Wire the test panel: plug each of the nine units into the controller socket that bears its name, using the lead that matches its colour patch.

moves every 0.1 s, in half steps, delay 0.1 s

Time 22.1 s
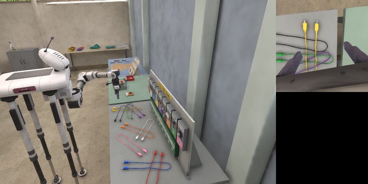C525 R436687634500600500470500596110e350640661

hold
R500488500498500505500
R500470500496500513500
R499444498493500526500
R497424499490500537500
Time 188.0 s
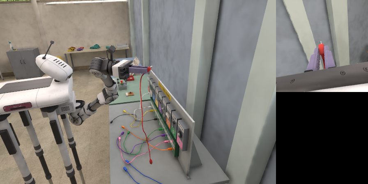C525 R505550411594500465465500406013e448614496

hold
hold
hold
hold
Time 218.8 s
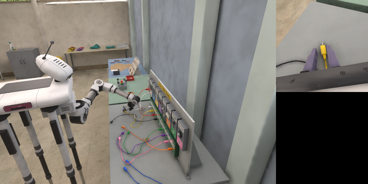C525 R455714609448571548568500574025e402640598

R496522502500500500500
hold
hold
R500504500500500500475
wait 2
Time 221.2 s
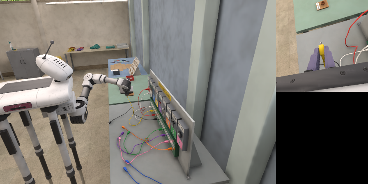C525 R466662596497571570600500504013e386623594

R543456453500566500500e482522514
R545470447500566500500
R547480444500568500500
R549492443500568500500
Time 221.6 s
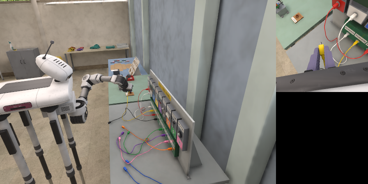C525 R475652586530571564591500458013e382627597

R551498442500568500500
R551502437499568498500
R553508434499568498500
R560516426500566500500
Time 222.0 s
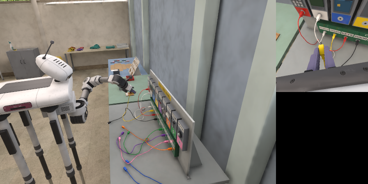C525 R485651574556571543561500421013e382635600

R567528420500562500500
R574546425500546500500
R578560441500526500500
R578558464500512500500
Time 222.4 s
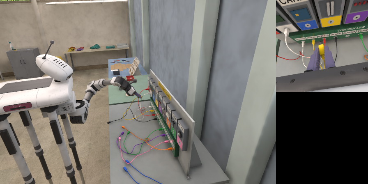C525 R498657559569571517523500403013e391645603

R576546485500506500500
R564534501
R549524508499502498500
R528512506
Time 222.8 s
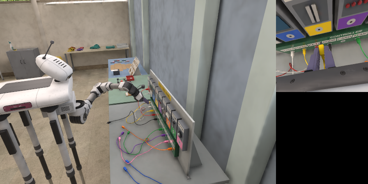C525 R514667555569571512517500401013e403649601

R509504504500500500500
hold
hold
R500500500
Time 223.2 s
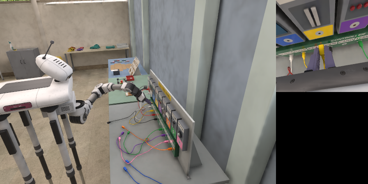C525 R517668556570571512516500401013e405650600

hold
hold
hold
R515500503
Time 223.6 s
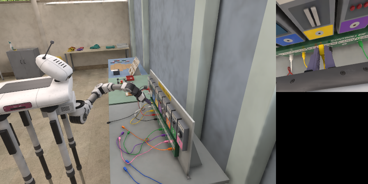C525 R517668556570571512516500401013e405650600

R528500506499502498500
R531502507
R526502507
R525500505
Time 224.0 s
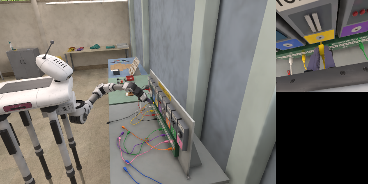C525 R521668557570570511515500401013e408651600

R527500504
R527500504
R529500508
R523500506
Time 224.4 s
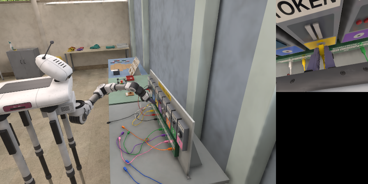C525 R526668557570571510515500401013e411651598

hold
hold
R506500503
R498500501
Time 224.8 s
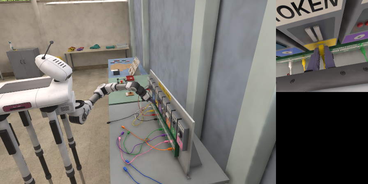C525 R526668557569572510516500401013e413650598

R496500500
hold
hold
R497500499501500502517
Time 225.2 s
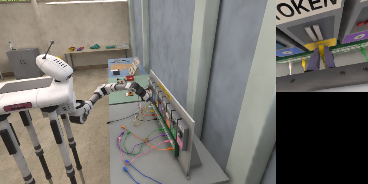C525 R526668557571570511515500401013e411651598

hold
hold
R497500499500500500500
hold
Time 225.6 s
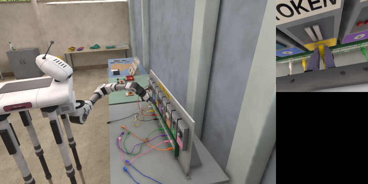C525 R526668557570570511515500401018e412650598

hold
R496496500
R482482496500508500500
R464468487500518504504
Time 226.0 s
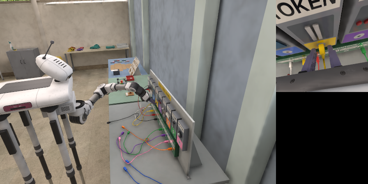C525 R525668557570570511515500401030e411650598

R447468462499532516500
R439480435501542531504
R445500411502550539500e535484481
R455518404506554542500e556490473
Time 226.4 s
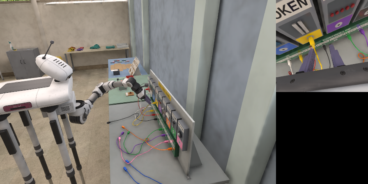C525 R515663548561579495491501400038e408648599

R464526408509558534500e558500472
R469526419508564525500e552508475
R471522427508566516500e546520480
R473522431506568511503
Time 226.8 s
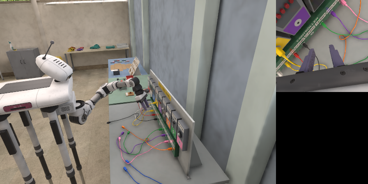C525 R508667530536591480451500413038e419647594

R475520434506568508500
R476520436505568506500
R477518438505568504500
R477518440504568503500
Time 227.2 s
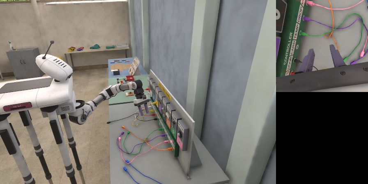C525 R503671516519593470416500446041e428652590

R477518440505570502500
R477518442504570500500
R477518442503568501500
R478518444503568501500
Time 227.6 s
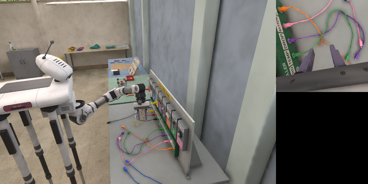C525 R498675504503595468400500492041e437655583

R478518444503568501500e538500460
R478516446502568499500e533488460
R478514446502568499500e531474457
R480516445500570500500e531474455
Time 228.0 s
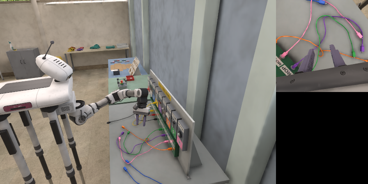C525 R494678494490595471406500533041e445656575

R479516443500570500500e530472450
R478516444500568500500e530476449
R478516444500568500500e528472445
R478518444498568501500e529476440
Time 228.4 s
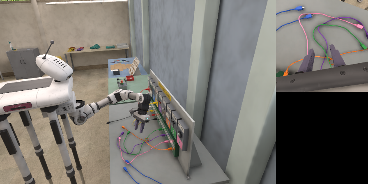C525 R489682481476595481437500578041e452650565

R479518443498568501500e528476436
R477516442499568503500e526478432
R476516440499570503500e528488424
R476518440500570504500e525484419
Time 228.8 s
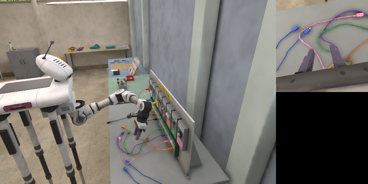C525 R485685470468595494481500598041e458645552

R477520438500568504500e524490416
R476518436501568506500e520488408
R474520432503568510500e515490400
R473520431506566515500e513496387
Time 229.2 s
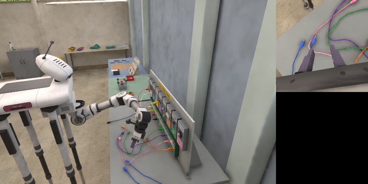C525 R480689457465593511530500596041e463643535

R471524423511562521500e508502367
R468526417517558525500e497506351
R468534422522550525500e478492342
R469538433524544524500e457474344
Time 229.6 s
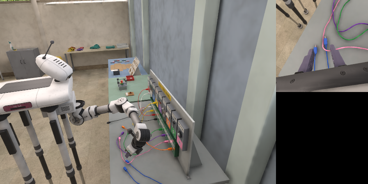C525 R474694441461585535567500574041e465643509

R479540455520534517500e456478376
R487542475511524508500e475502430
R495538494504514503500
hold
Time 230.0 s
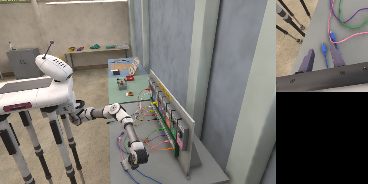C525 R470701433461576553581500559041e458641484

hold
R500500500
hold
hold
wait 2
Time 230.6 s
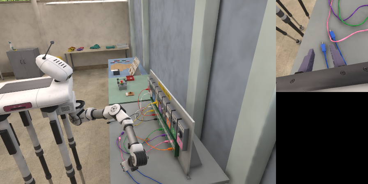C525 R470704433463576554582500557041e458642483

hold
R495522507500498500484
R490542514
R487554518500496500500
R489552513500496500500
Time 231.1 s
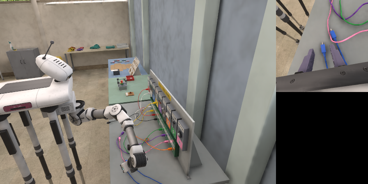C525 R469709435462575554582500558041e459643485

R491546509e506514508
R495538507e504510503
R497520504
R498508501
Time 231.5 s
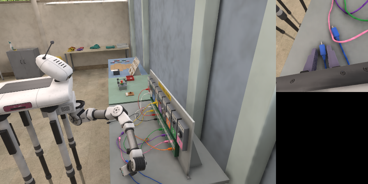C525 R467718437461575553581500559025e461646487

hold
R498506501500500500475
hold
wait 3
R501506502
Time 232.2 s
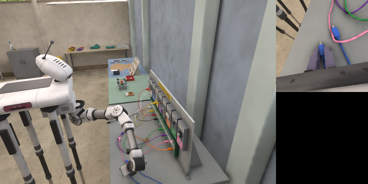C525 R467718436461576553581500559013e461647487

hold
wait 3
R504484495496490497500
R510458488495480494500
R515428481492466493500
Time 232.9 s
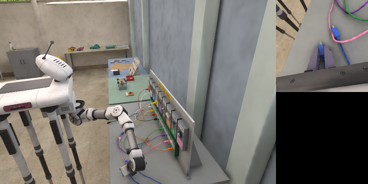C525 R467717436460576552579500561013e461646487

R519416476491458491500e494458523
R525412478492446493500e493456526
R527414479495438494500e493460526
R530418480497432495500e495466530
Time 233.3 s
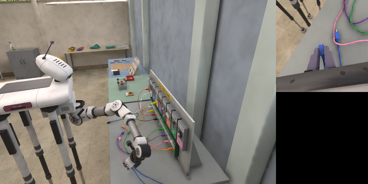C525 R471701432453581535559500581013e460638492

R530422480497432495500e496466531
R531426482497432495500e499474537
R529426482498432496500e504488543
R531424482501430497500e505494545
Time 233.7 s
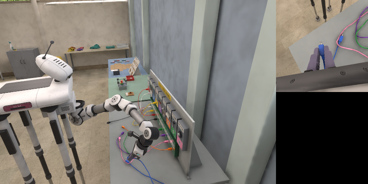C525 R477685428446584508515500599013e459631498

R534422482501430497500e506494542
R533422481500432500500e504498538
R533422481499432503500e504504538
R535418481497432504500e505506536
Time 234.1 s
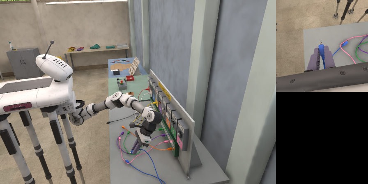C525 R484669424450585482467500594013e460630507

R535416481494430505500e507504535
R535414481493432508500e501500531
R537414481491432509500e500498527
R539412480487432509500e504502525
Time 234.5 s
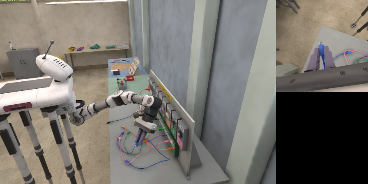C525 R491652421461582458427500568013e460631513

R539410480484434508500e501506529
R542408480480434508500e499500528
R542406480478434505500e496492527
R540406481477434503500e495488525
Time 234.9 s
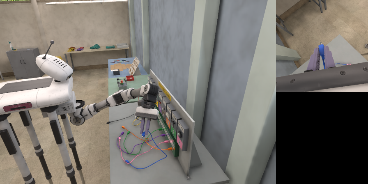C525 R499634417482574436404500527013e460631518

R537404481475436500500e496490518
R538402482474436498500e496492509
R535398484472438494500e496490500
R532394488470438491500e495486494
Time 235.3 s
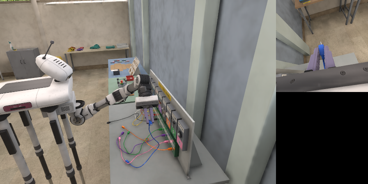C525 R508614413515562423402501482013e459629522

R528390490470438486500e492484484
R525386492470440482500e490480472
R522382495470440477500e489478456
R519378497471442475500e486478442
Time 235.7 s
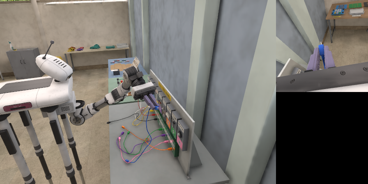C525 R513592411552543426418501443013e458625518

R515378499471444470500e482476431
R510378502476446467500e476482420
R508388503481450467500e469476419
R506412503486460473500e468472438
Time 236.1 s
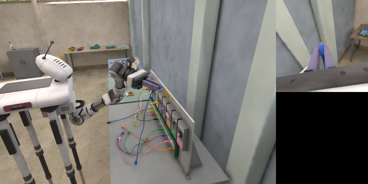C525 R516567411583516447446500416013e454621505

R504440503490472480500
R502470504496486488500
R503490501500494496500
hold
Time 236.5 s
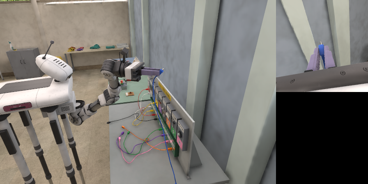C525 R517553411593500464464500407013e449616495

hold
hold
hold
hold
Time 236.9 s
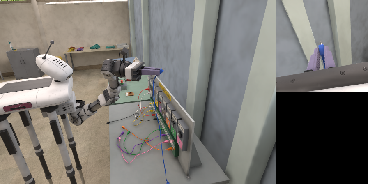C525 R517553411594500465465500406013e449616495

R500500500
hold
hold
hold
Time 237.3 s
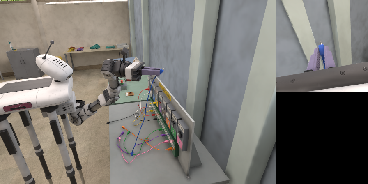C525 R517553411594500465465500406013e449616495

hold
hold
hold
hold
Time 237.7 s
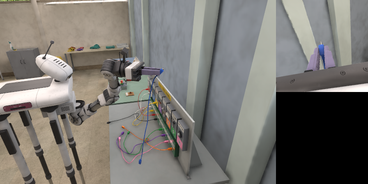C525 R517553411594500465465500406013e449616495

hold
hold
hold
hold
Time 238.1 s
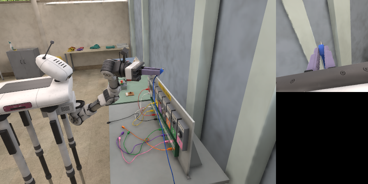C525 R517553411594500465465500406013e449616495

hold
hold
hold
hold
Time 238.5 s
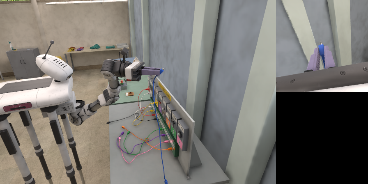C525 R517553411594500465465500406013e449616495

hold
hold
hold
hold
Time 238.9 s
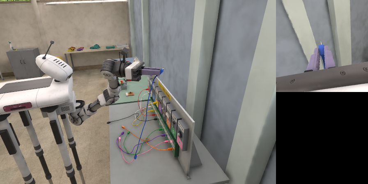C525 R517553411594500465465500406013e449616495

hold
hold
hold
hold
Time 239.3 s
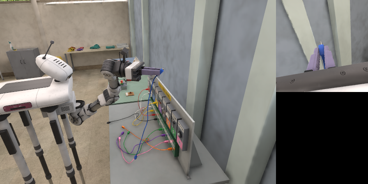C525 R517553411594500465465500406013e449616495

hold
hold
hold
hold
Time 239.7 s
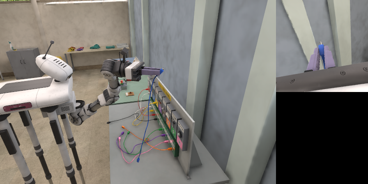C525 R517553411594500465465500406013e449616495

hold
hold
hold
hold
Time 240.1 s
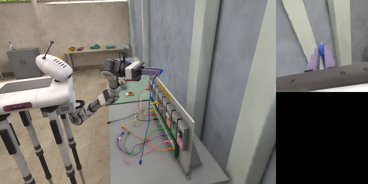C525 R517553411594500465465500406013e449616495

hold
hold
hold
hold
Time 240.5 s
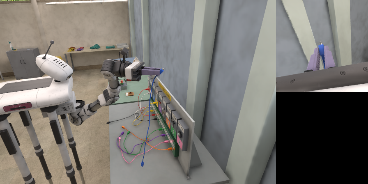C525 R517553411594500465465500406013e449616495

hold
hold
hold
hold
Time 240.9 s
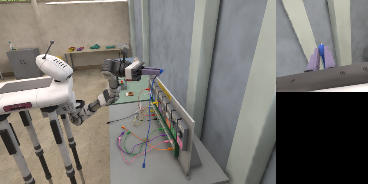C525 R517553411594500465465500406013e449616495

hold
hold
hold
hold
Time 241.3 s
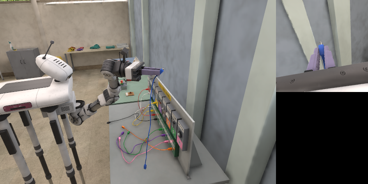C525 R517553411594500465465500406013e449616495

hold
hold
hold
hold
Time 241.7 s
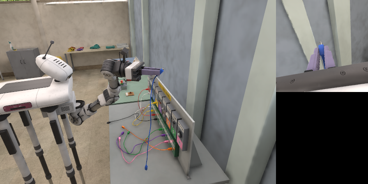C525 R517553411594500465465500406013e449616495

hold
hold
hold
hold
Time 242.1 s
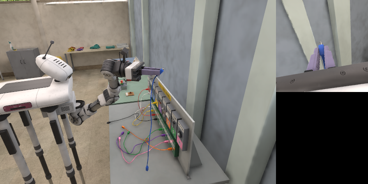C525 R517553411594500465465500406013e449616495

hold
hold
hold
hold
